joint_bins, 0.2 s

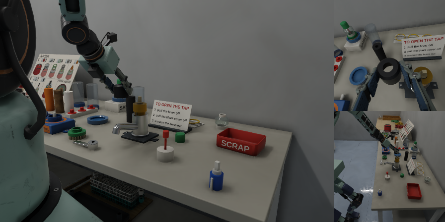R joints -39 33 12 108 -105 26 -60, 532 431 167, 69 27 -67, 37 -93 1, 52. Torso joints 323. Camera 11 -234 299, 73 63 -25, 66 -76 1

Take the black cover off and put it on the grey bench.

123 148 133 115 106 130 141 77 128
